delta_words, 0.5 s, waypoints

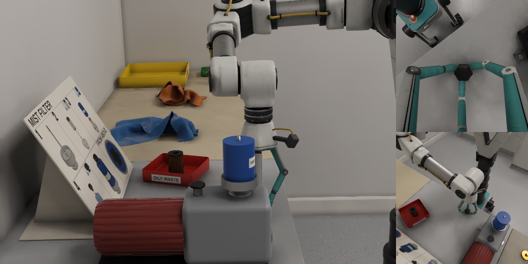R 116 557 1220, 0 100 0, -92 0 -39, 30, tips 0 -18 198, 20 12 199, -19 11 199. Camera 577, -1 30 96, 100 3 0

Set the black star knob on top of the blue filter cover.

R left 2 up 48 near 7 ccw 1 close 15t500514495i479488492m521489492
